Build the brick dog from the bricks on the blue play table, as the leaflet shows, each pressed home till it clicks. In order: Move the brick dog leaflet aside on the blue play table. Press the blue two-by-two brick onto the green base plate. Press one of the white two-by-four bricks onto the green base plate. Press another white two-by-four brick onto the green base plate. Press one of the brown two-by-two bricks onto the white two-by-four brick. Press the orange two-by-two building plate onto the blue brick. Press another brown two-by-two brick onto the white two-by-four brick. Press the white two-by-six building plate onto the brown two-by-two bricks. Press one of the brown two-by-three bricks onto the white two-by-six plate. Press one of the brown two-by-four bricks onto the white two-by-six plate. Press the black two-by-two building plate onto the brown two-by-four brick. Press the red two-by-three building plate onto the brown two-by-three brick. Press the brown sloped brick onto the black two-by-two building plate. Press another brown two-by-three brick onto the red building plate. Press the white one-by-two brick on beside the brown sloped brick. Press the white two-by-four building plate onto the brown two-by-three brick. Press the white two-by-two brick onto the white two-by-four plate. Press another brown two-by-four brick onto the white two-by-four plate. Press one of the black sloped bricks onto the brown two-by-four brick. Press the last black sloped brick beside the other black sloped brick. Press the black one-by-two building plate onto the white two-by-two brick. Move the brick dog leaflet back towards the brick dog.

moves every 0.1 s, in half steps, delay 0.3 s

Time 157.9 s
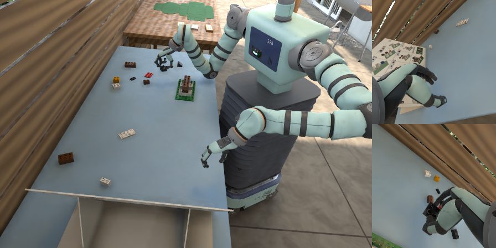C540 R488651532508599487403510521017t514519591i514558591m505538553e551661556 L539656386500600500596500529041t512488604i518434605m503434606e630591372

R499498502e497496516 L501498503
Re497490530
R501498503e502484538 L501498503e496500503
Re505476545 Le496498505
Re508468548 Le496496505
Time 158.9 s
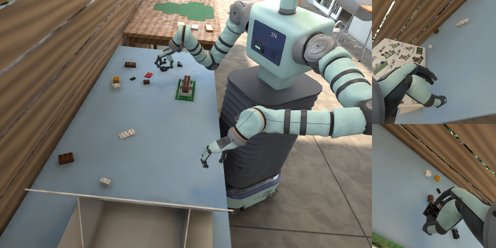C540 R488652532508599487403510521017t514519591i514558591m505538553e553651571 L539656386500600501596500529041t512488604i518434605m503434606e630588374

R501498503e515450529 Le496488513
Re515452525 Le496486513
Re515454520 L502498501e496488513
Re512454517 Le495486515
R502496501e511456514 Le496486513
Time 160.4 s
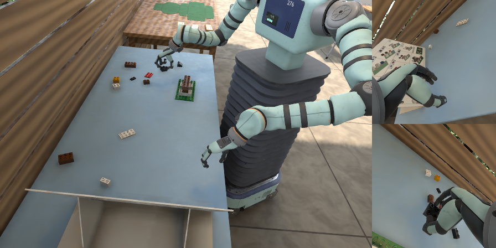C540 R488652532508599487403511521017t514519591i514558591m505538553e560624584 L539656387500600500596500529041t512488604i518434605m503434606e628580382

R539498483497496501500
R556498476496492500500
R572500470496490498500
R579502465496488498500e545506504
R575504467496488500500
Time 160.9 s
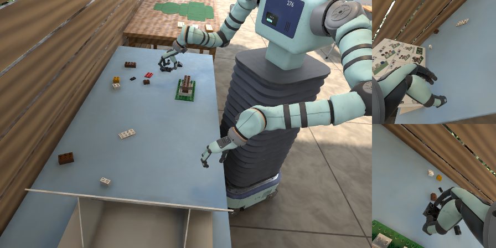C540 R496652529508599486402511518017t514519591i514558591m505538553e566626583 L539656387500600500596500529041t512488604i518434605m503434606e628580382

R566508474496490498500
R547516480496494498500
R531518486
R517518493498498499500
R507514499
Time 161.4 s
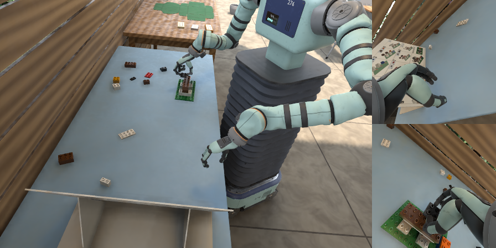C540 R515654521510598483401511509017t514519591i514558591m505538553e577627584 L539656387500600500596500529041t512488604i518434605m503434606e627580382

R501506503
hold
hold
hold
hold
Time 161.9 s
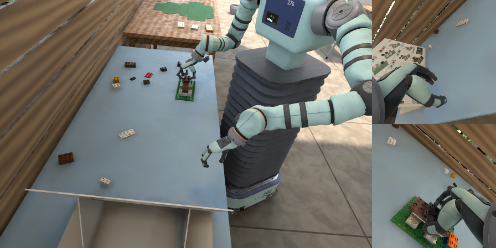C540 R517658520510598483401512508017t514519591i514558591m505538553e578627585 L539656387500600500596500529041t512488604i518434605m503434606e627580382

R501498503498502499500
R501500503496504500500
R501500503495504502500
R501502503496502500500
R501504503
R501506503
hold
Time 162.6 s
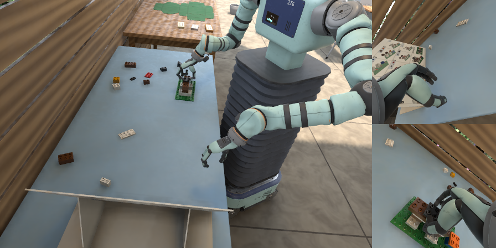C540 R517658520510597479401512510017t514519591i514558591m505538553e579627586 L539656387500600500596500529041t512488604i518434605m503434606e627580382

hold
hold
R502496501
R504494502
R504494502500502500500
hold
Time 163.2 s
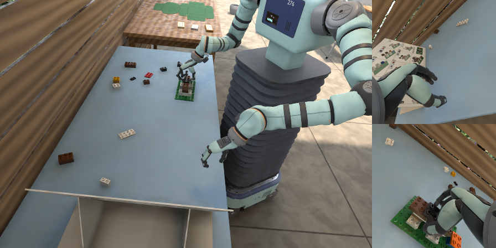C540 R517660520510597479401512510017t514519591i514558591m505538553e579627586 L539656387500600500596500529041t512488604i518434605m503434606e627580382

R502500501
R502504501
hold
hold
hold
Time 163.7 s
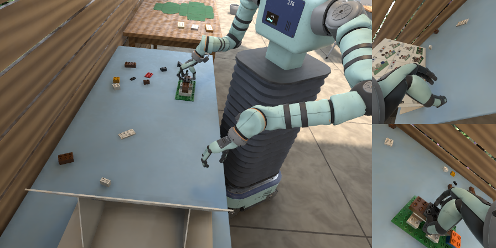C540 R517659520510597479401512511017t514519591i514558591m505538553e580627586 L539656387500600500596500529041t512488604i518434605m503434606e627580382

R499498502
R499494502
R499494502
R499496502
R501500503
R501502503
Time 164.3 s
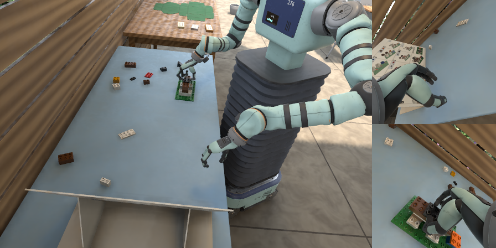C540 R517659520510597479401512511017t514519591i514558591m505538553e580627586 L539656387500600500596500529041t512488604i518434605m503434606e627580382

hold
R502500501499498502500
hold
R501498503500500500500
hold
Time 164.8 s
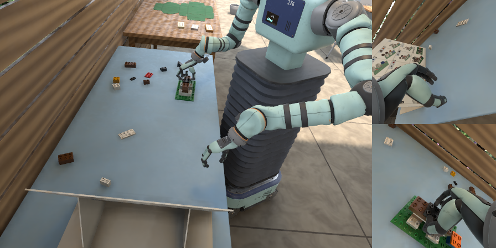C540 R517660520510597479401512510017t514519591i514558591m505538553e580627586 L539655386500600500596500529041t512488604i518434605m503434606e627580382

hold
R502502501t500507497i501492497
R502506501t500513495i502487494m500500501e494498504
R502510501t501517493i503484492
R499512502 L499498502
R499512502
R501512503i503484493m500500499
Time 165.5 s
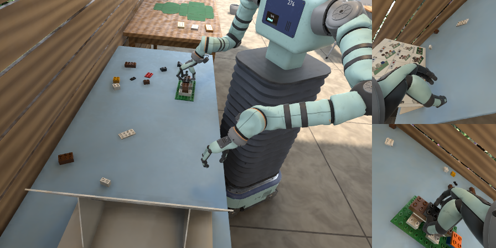C540 R517660520509597479401512510017t514519591i514558591m505538553e579627587 L539655387500600500596500529041t512488604i518434605m503434606e627580382

hold
R499512502
hold
hold
R500504500t500509497i501492497
R502496501t500499500i500499500
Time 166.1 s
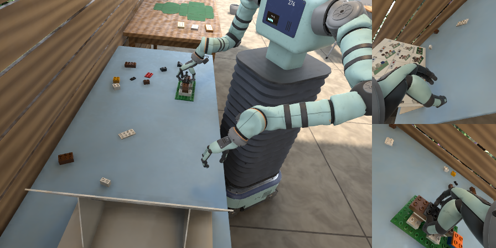C540 R517661520509597479401512510017t514518590i515558590m505538553e579627587 L539656387500600500596500529041t512488604i518434605m503434606e627580382

R501494503i500501500
Rt500498500i500502500
R502496501t500497500i500503500
Rt499496500i499505500m500500502
Rt499495500i499506501m500499505
Rm500498506
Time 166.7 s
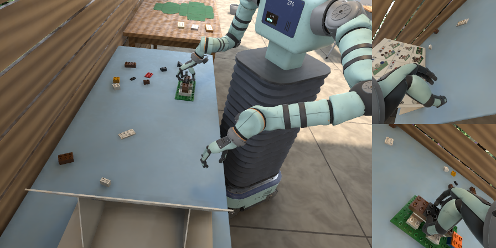C540 R516660520510597479401512510019t514517591i514559591m505538553e579627587 L539656387500600500596500529041t512488604i518434605m503434606e627580382

Rt500498500m500499506
R501496503i500502500m500500505
R501484503
R501472503m500500502
R491464509m500500501
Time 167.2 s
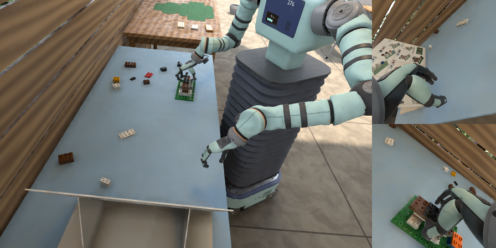C540 R516660520510597479401512510026t513512591i513566592m505536559e579627587 L539656387500600500596500529041t512488604i518434605m503434606e627580382

R477460520502502501500m500500501
R456476537504506500500e469492510
R436496551506508501500e459486520
R427512560506508501500
R424522561508508502500
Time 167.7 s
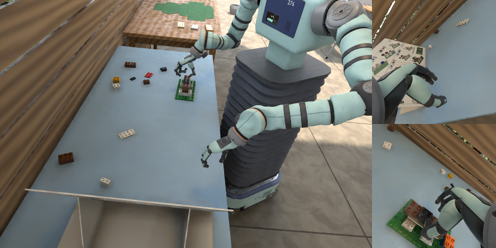C540 R513653523509598480401512511027t513512591i513567591m505536562e576627587 L539656386500600500596500529041t512488604i518434605m503434606e627580382

R424528561509510504500
R424528561509510504500
R426528562508510502500
R424528561508510502500e454480509
R428528559510510502500e454480504
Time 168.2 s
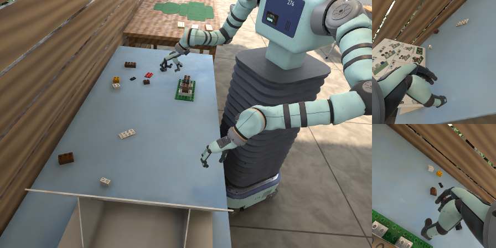C540 R492658539507599486403510520027t513512591i513567591m505537562e565622591 L539656387500600500596500529041t512488604i518434605m503434606e627580382

R431528556510510502500e456482499
R442522548
R455518538504504502500
R470512526
R484506515
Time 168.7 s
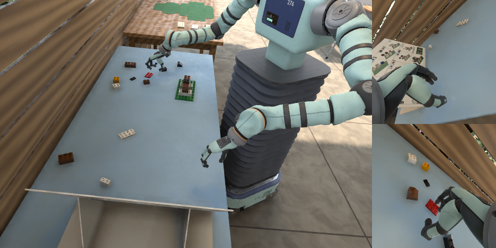C540 R471667554506600493405507529027t513512591i513567591m505537562e553617592 L539656387500600500596500529041t512488604i518434605m503434606e627580382

R494500508
hold
hold
hold
hold
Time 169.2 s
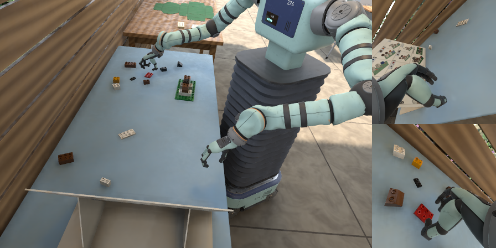C540 R465669559505600494405506531027t513512591i513567591m505537562e550616592 L539656387500600500596500529041t512488604i518434605m503434606e628580382

R503508499
R503518499
R502524501
R502528501
R500526500
R500520500t500503500i500497500
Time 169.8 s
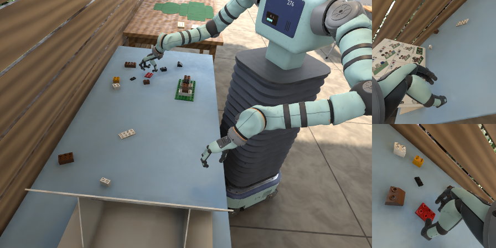C540 R465673559505600494405506531027t513512591i513567591m505537562e550616591 L539656387500600500596500529041t512488604i518434605m503434606e627580382

R502514501t500505500i500495500
R504510502
R504504500i500495501
Rt500502500i500496501
Ri500496501
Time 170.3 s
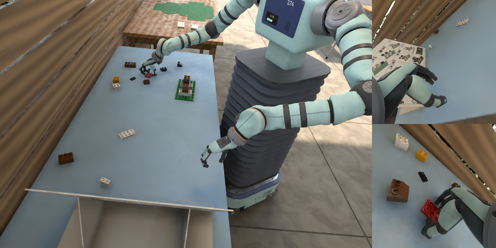C540 R465679559504600494405506531022t513516591i514563591m505537562e550617589 L539656387500600500596500529041t512488604i518434605m503434606e627580382

Rt500496500i501496501
Ri501496501
Rt500501499i500500501
Rt501506499i500499500m500500498
R504500502t501509499i500497499m500500497
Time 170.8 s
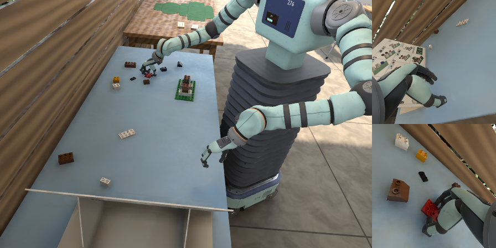C540 R465679559504600494405506531020t513515591i515558591m505537562e550617589 L539656387500600500596500529041t512488604i518434605m503434606e627580382

R502498501i500496499
Rt500506499i500494499m500500497
Ri501494498m500500497
hold
Ri501494498m500500497
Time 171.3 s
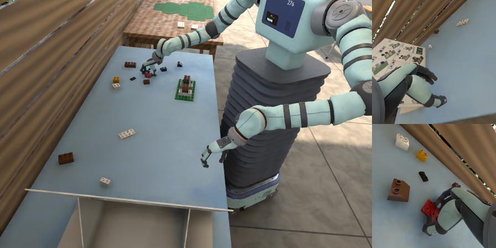C540 R465679559505600494405506531017t514518591i514558591m505537559e550617589 L539656387500600500596500529041t512488604i518434605m503434606e627580382

hold
hold
R501488503m500500498
R504474500
R520462492
R537454482497498501500m500501498
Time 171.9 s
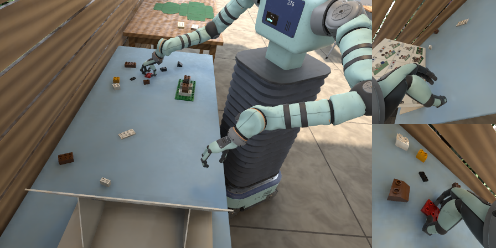C540 R465678559505600494405506531016t514518591i514558591m505537555e550617589 L539656387500600500596500529041t512488604i518434605m503434606e627580382

R558450470496494500500e538506523
R576452461494490499500e544508523
R582456457495488497500
R584458454493488497500
R584458454493488497500
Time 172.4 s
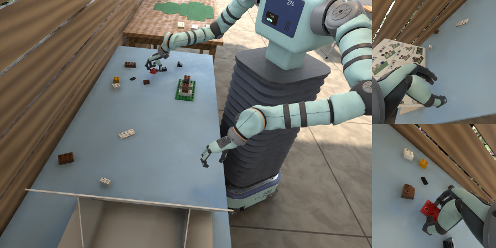C540 R477666553504600492404507526017t514519591i514558591m505538553e559618594 L539655387500600500596500529041t512488604i518434605m503434606e628580382

R586458455493488497500
R586460455491488496500
R586462455493488497500e539508501
R581472456493490497500
R574486462495492497500
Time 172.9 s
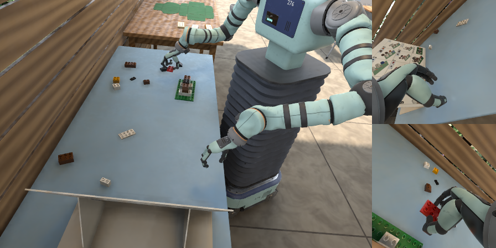C540 R502654539508599485401510514017t514519591i514558591m505538552e572622596 L539656387500600500596500529041t512488604i518434605m503434606e627580382

R556506471497494496500
R535524481
R518528491
R505520498
R501510503
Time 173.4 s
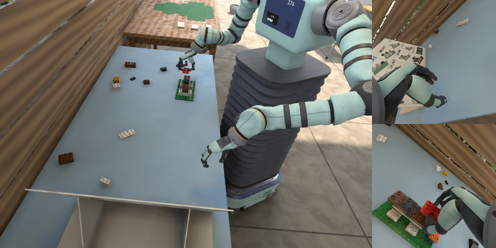C540 R517655532510598483401512509017t514519591i514558591m505538552e581624595 L539656387500600500596500529041t512488604i518434605m503434606e627580382

hold
hold
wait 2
R501498498
R500500496
R500502496499502502500
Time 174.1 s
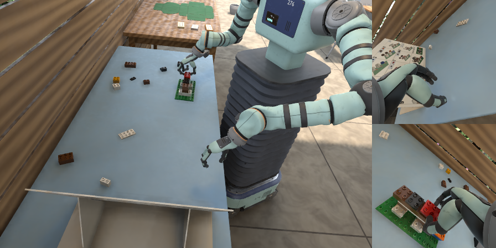C540 R518658531511598483401512508017t514519591i514558591m505538552e582624595 L539656387500600500596500529041t512488604i518434605m503434606e627580382

R502504496
R503504499
R502504501
R501504503
hold
